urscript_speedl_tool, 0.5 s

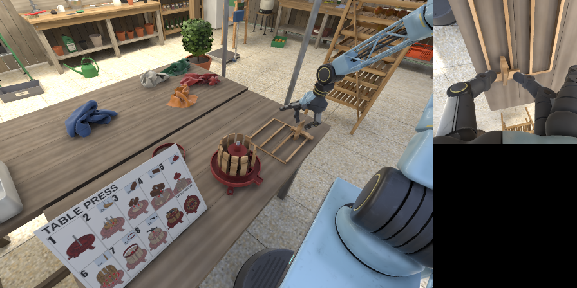R 454 624 812, -7 99 10, -58 -12 81, 34, tips 0 -30 176, 30 124 157, 0 27 178, -30 124 157. Camera 744, 1 70 72, 100 -2 0

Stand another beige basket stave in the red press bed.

speedl(in_tool([-0.001, 0.001, 0.000, 0.00, 0.00, 0.00]), a=5)
rq_move(228)
set_thumb([0.000, 0.013, 0.000])
set_index([0.000, 0.000, 0.000])
set_middle([0.000, -0.013, 0.000])
set_ring([0.000, 0.000, 0.000])
